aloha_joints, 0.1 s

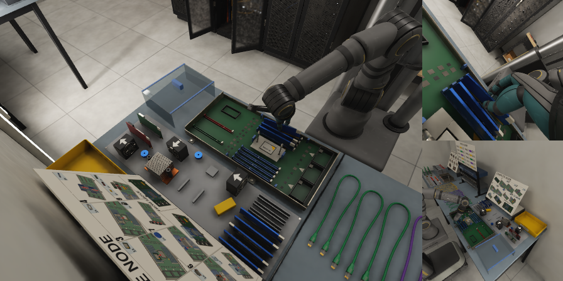R joints -8 10 -35 106 -7 96 146, 304 -154 46, 7 10 -99, -99 -7 -7, 7, tips 13 30 104, 18 49 105, 3 50 105. Torso joints 368. Base. Camera 824 6 684, -42 -40 -81, -63 77 -5
[-0.132, 0.180, -0.612, 1.846, -0.127, 1.682, 2.554, 0.09, 0.013, 0.030, 0.104, 0.018, 0.049, 0.105, 0.003, 0.050, 0.105, 0.368, 0.000, 0.000, 0.000]

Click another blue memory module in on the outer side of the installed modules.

[-0.135, 0.169, -0.613, 1.833, -0.135, 1.707, 2.556, 0.11, 0.013, 0.029, 0.104, 0.018, 0.049, 0.105, 0.004, 0.050, 0.105, 0.368, 0.000, 0.000, 0.000]
